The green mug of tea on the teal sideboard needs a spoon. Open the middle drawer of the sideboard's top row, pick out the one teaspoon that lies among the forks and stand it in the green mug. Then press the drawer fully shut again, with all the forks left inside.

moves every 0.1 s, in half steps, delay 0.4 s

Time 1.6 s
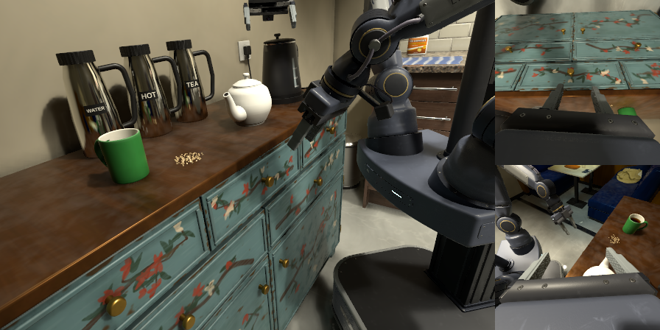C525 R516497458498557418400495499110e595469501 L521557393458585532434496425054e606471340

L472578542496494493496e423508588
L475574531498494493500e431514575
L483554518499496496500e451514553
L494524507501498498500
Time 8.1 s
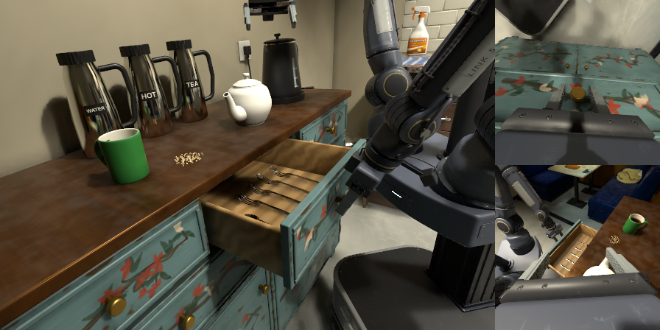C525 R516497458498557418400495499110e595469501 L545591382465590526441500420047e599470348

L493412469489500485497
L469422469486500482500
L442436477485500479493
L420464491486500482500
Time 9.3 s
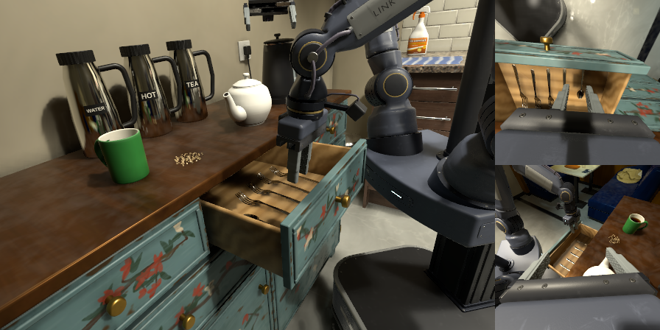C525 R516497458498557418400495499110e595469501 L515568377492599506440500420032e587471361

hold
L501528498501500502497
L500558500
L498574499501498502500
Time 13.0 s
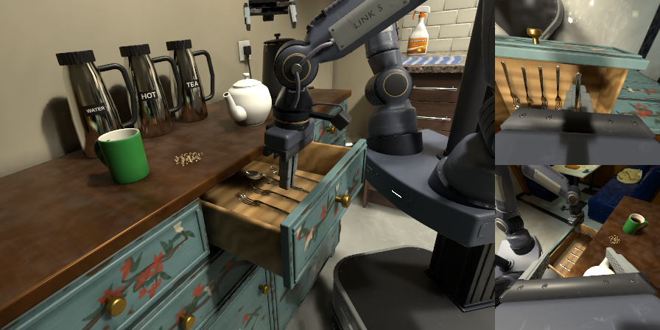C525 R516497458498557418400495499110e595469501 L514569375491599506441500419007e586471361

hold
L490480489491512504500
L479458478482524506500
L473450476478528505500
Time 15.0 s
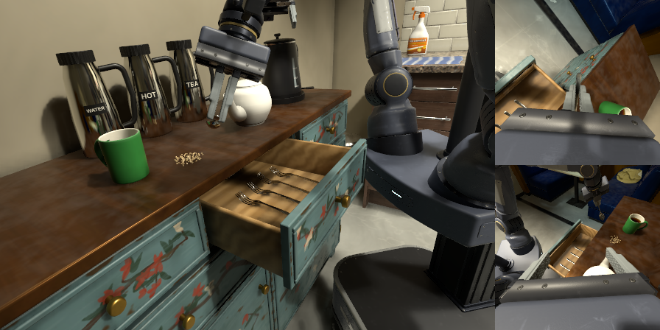C525 R516497458498557418400495499110e595469501 L482529362465585461408461498007e581473369

L452472508476530506500
L453474513476530504500
L455476515478528505500
L456478518478528507500
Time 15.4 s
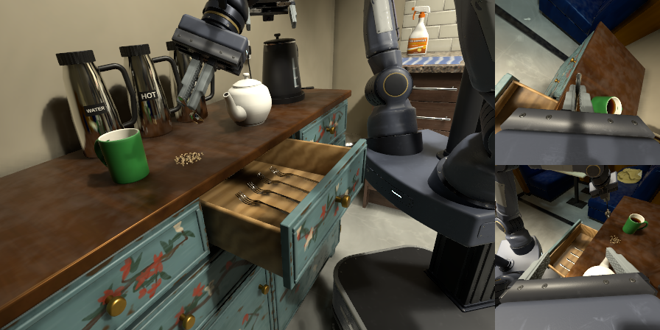C525 R516497458498557418400495499110e595469501 L471523363452576456412460526007e577475372

L458478518478530507500
L459480522478530507500
L459482522478528507500
L459482524476528506500
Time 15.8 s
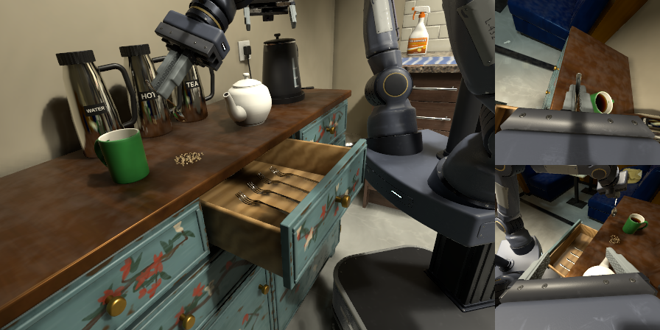C525 R516497458498557418400495499110e595469501 L459517366438565455424465554007e572478375

L460484527476530504500
L463486532478530505500
L465488532478530507500e485512496
L466488535476530506500
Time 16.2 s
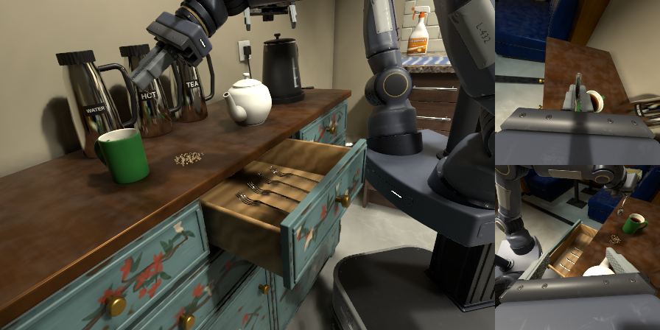C525 R516497458498557418400495499110e595469501 L449513372426554460439474575007e569480377

L469490533478528507500
L470492536478528507500
L475494533480526505500
L486494521487516503500
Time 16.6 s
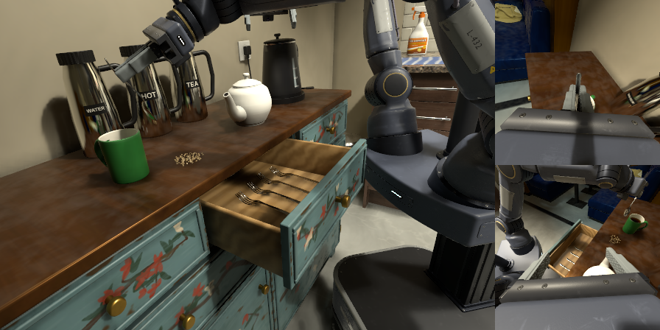C525 R516497458498557418400495499110e595469501 L441511379417545469459487590007e566483377

L498496508496506501500
L502498501
hold
hold
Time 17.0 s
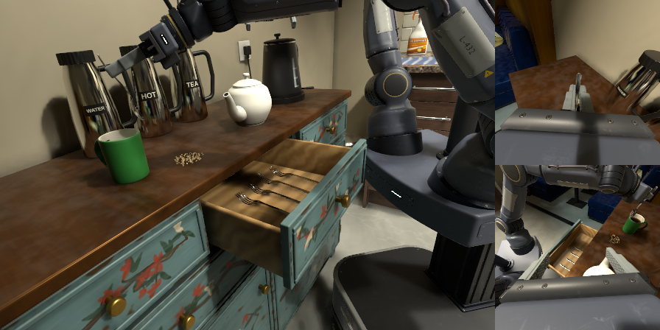C525 R516497458498557418400495499110e595469501 L435510385411539478475499597007e564485377

hold
L475500492501500504500
L448504484500500506500
L447524482499500504500
L462538488
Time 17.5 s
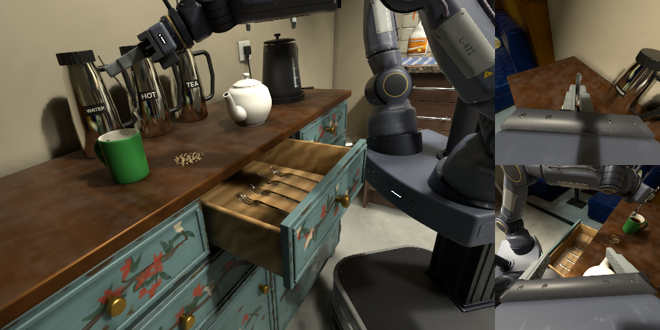C525 R516497458498557418400495499110e595469501 L435510386410538478477500597007e563485377

L485548494
L501556496501500498500
L508556500
L508558502501500496500
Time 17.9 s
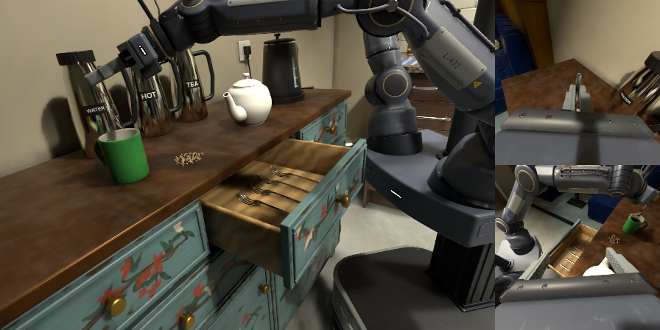C525 R516497458498557418400495499110e595469501 L425514383409536478477500597007e556493377

L508554502501500496500
L506540500
L506530500501500498500
L504524499501500498512
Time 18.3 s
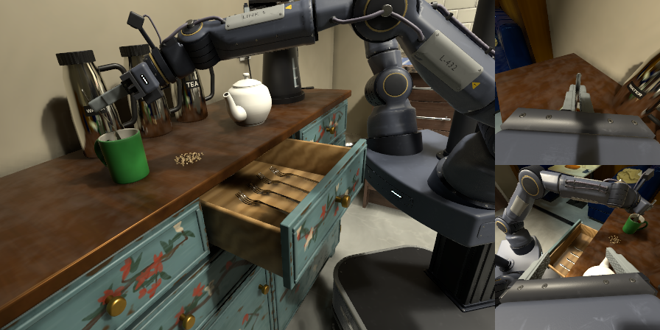C525 R516497458498557418400495499110e596469501 L424526383410537478477500597007e554495379

L503514497
hold
L502498499
hold
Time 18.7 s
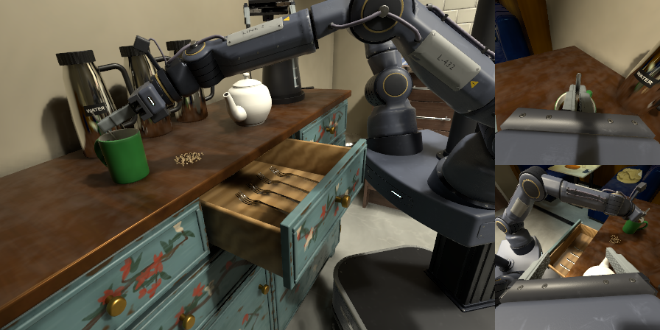C525 R516497458498557418400495499110e596469501 L425535383411539479477500597007e553496381

hold
hold
hold
hold
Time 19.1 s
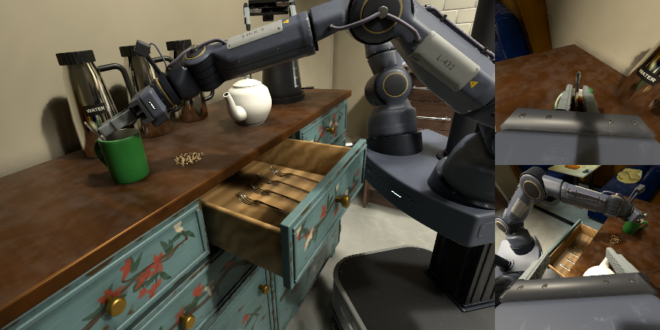C525 R516497458498557418400495499110e596469501 L425536383411539479477500597019e553496382

Le498502491
hold
Le494504482
L508494500
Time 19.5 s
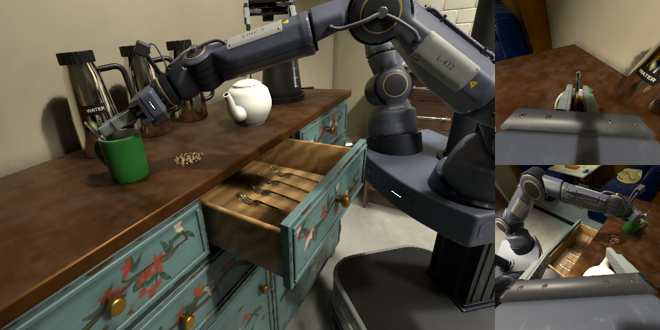C525 R516497458498557418400495499110e596469501 L425536383411539479477500597019e553496381

L524480502e516480488
L543464509
L556462508
L565470503500502500500
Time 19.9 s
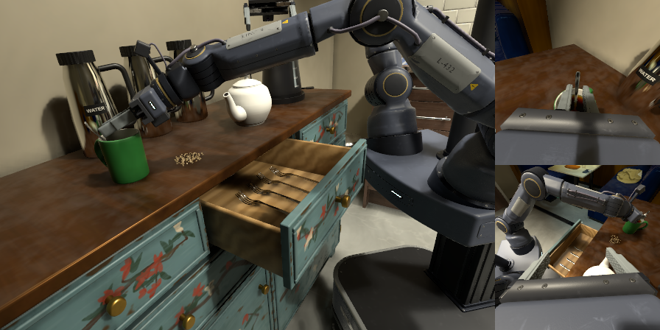C525 R516497458498557418400495499110e596469501 L425536383411539479477500597019e553496379

L580490494500508494500
L595508485499514489500
L601520479499516487500
L607526476500518485500
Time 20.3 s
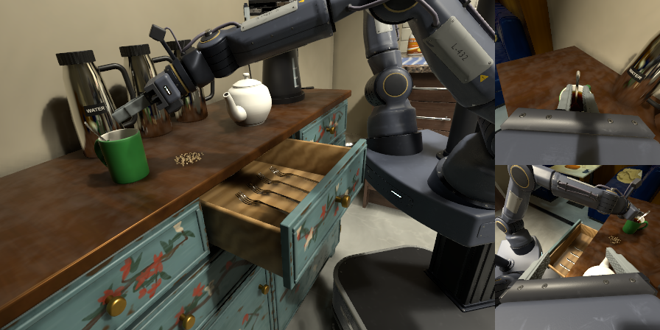C525 R516497458498557418400495499110e596469501 L436529385410539479477500597019e562486378

L610530475498518485500
L607530476497518487500
L607530476497518487500
L607530476500518485500
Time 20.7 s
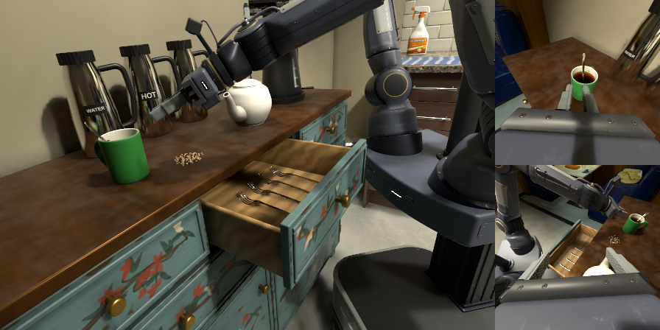C525 R516497458498557418400495499110e595469501 L455532382412546488487502599019e575476372

L605530478500516485500
L607530476497516487500
L609532477497518487500
L603530477497518487500
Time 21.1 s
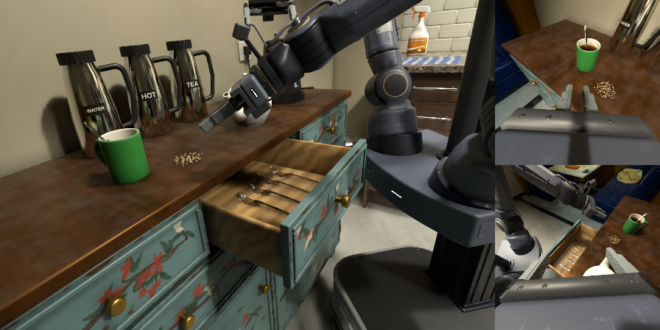C525 R516497458498557418400495499110e595469501 L481539377417555500503504600019e596468358

L594526479499516487500
L587524481499514487500
L585524483497514489500
L581524482497514489500
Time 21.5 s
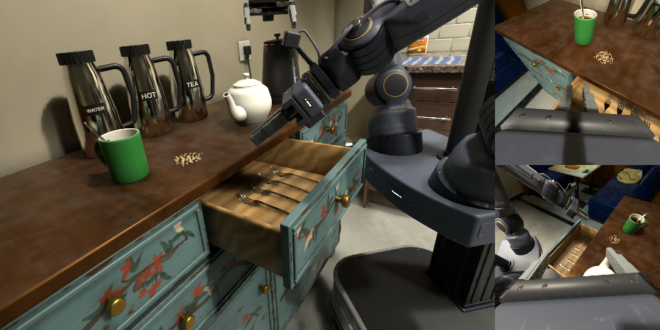C525 R516497458498557418400495499110e595469501 L502545372422562509514505599019e609467349

L583528482499514489500
L585540485499518487500
L587554483498520485500e545514487
L563562489497518487500e510506492
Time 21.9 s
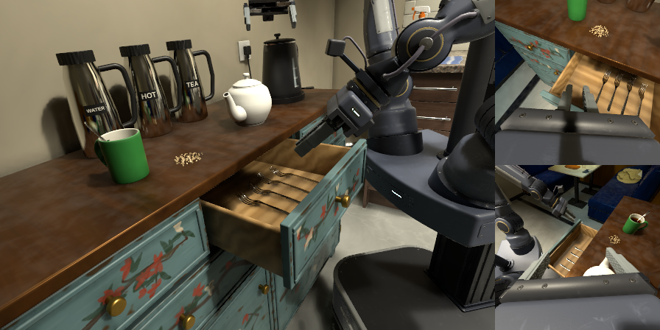C525 R516497458498557418400495499110e595469501 L521550368429568516525505597019e626469343

L533564498498512491500e469496498
L516564502500510494500e446488502
L510556501500508494500
L504540501
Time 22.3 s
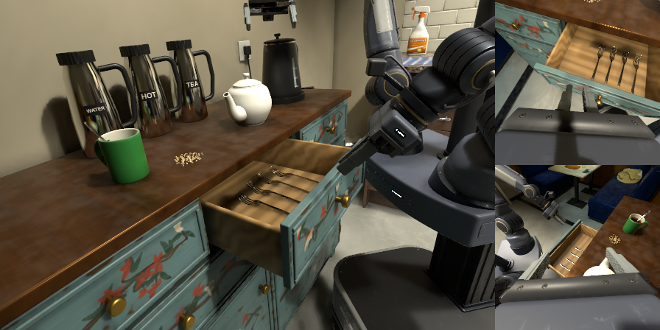C525 R516497458498557418400495499110e595469501 L539560365438575524538502592019e639472340

L501532502499504498500
L499530502497504497500
L495526503499504498500e438486542
L495526503e436490539
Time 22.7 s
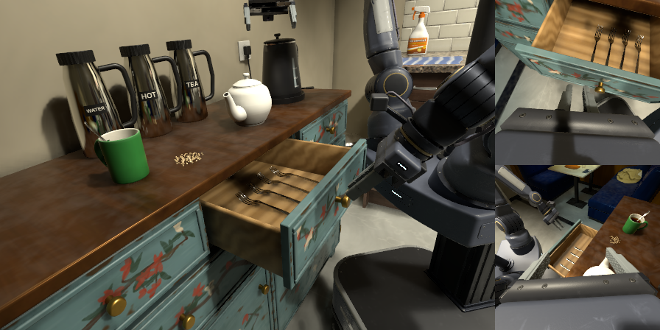C525 R516497458498557418400495499110e595469501 L542573365444578528544500590019e629470341

L495528503498502499500e438496531
L487526511498502499500
L474520520500502500500
L479510517
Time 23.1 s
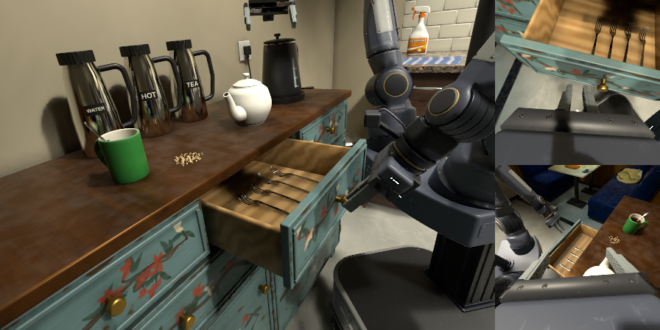C525 R516497458498557418400495499110e595469501 L541580366446579529547500588019e613466350

hold
hold
hold
L489498510
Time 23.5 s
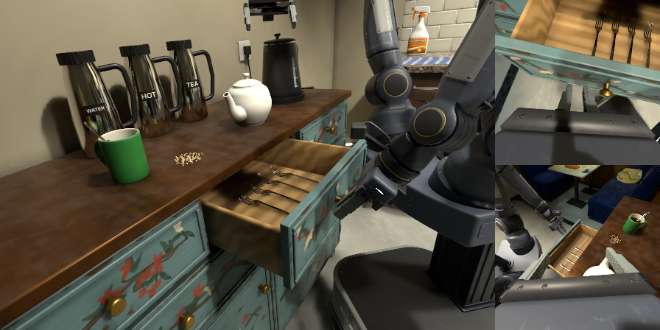C525 R516497458498557418400495499110e595469501 L537585369447580529548500588019e602467355

L474498522501500498500
L458498533
L451498539
L438496548
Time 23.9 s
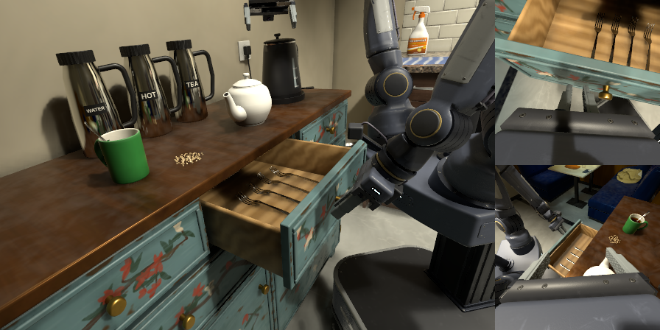C525 R516497458498557418400495499110e595469501 L536585370447579529548500588019e600467357

L428496556
L425496557
L425496557
L428496556
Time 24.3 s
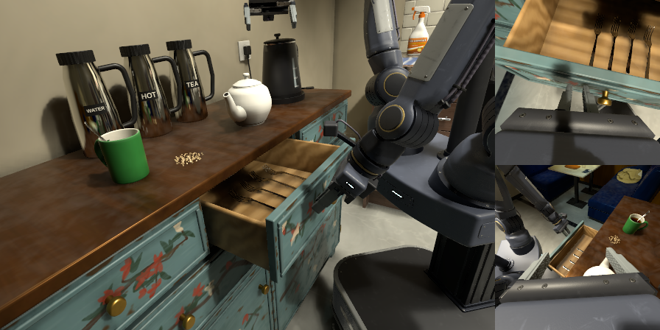C525 R516497458498557418400495499110e595469501 L527585377448580529548500588019e594468362

L430496554
L441496545e470520544
L456496536e480516538
L469496525e485512527
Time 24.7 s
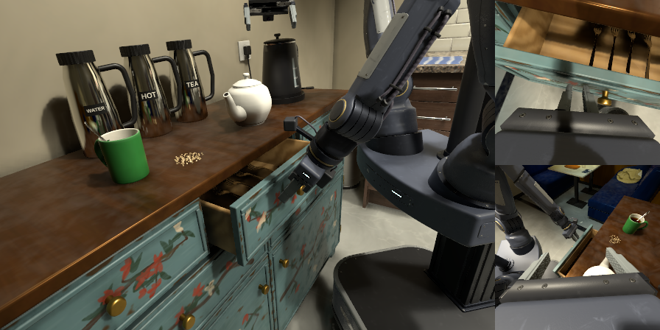C525 R516497458498557418400495499110e595469501 L511585389448580529548500588019e584471372

L477496519e489510520
L479496517
L481496516
L489496510
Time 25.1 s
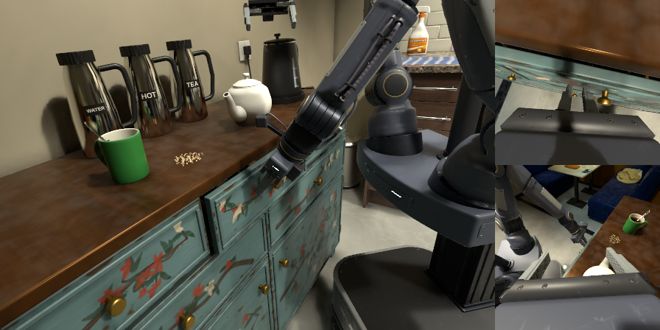C525 R516497458498557418400495499110e595469501 L498585398448580529548500588019e577476382

L495496505
L495496505
hold
L499494502501500502503
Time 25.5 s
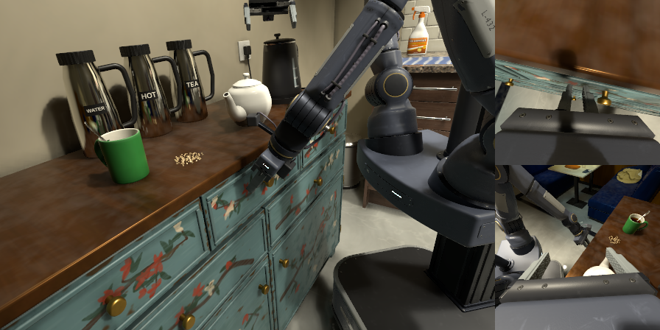C525 R516497458498557418400495499110e595469501 L495585401448581528548500588019e575477386

L521486485
L546472465501500502540
L564450451501500502540
L564432451500500500540
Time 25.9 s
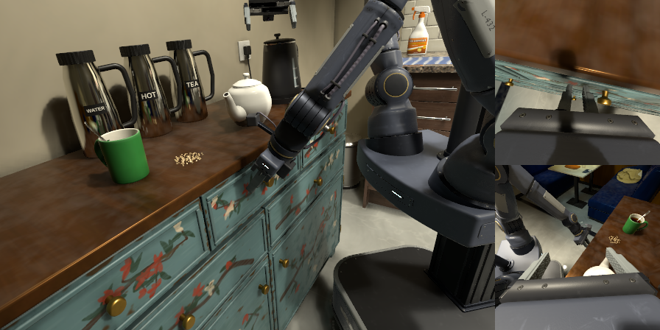C525 R516497458498557418400495499110e595469501 L495585401448581529548500588019e575477386

R502498499 L554432458500498500540e586466487
L543444468500500500540
L526470480501500498531
L511490490
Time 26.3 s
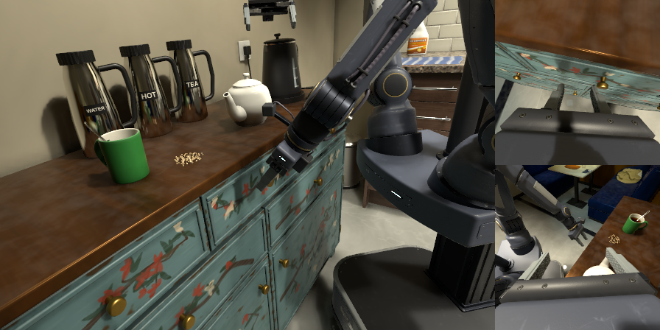C525 R516497458498557418400495499110e595469501 L505577394447580530549500587057e584472378

hold
hold
R504498499
hold
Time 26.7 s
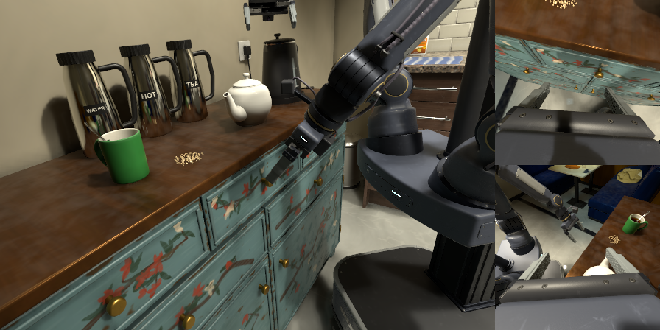C525 R516497458498557418400495499110e595469501 L512567388447580529548499588110e599466375

hold
hold
hold
hold
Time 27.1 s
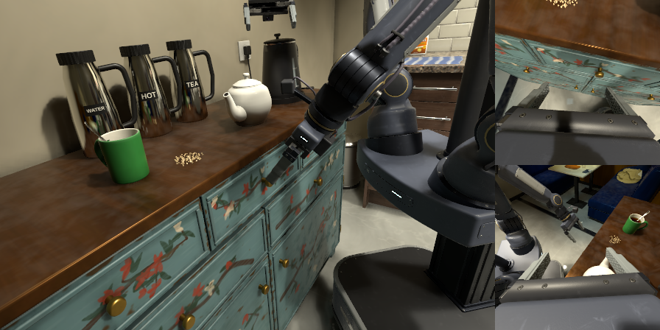C525 R516497458498557418400495499110e595469501 L512567388448580529548499588110e599466376

hold
hold
hold
hold
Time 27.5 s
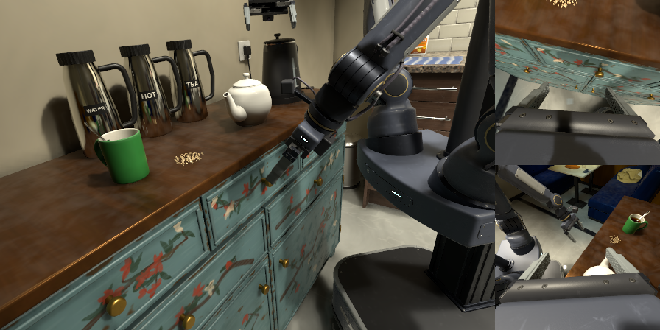C525 R516497458498557418400495499110e595469501 L512567388448580529548499588110e599466376

hold
hold
hold
hold
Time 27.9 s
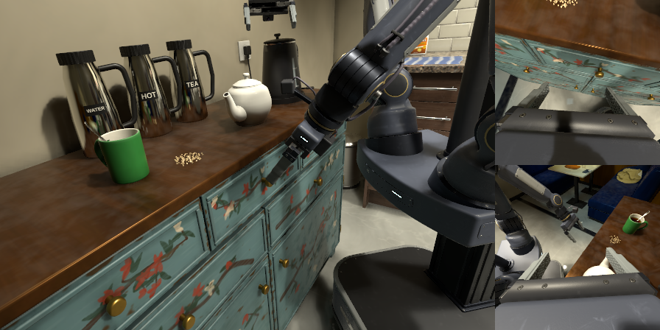C525 R516497458498557418400495499110e595469501 L512567388448580529548499588110e599466376

hold
hold
hold
hold
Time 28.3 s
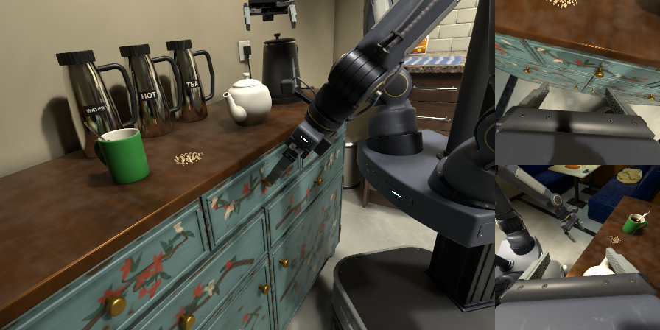C525 R516497458498557418400495499110e595469501 L512567388448580529548499588110e599466376

done
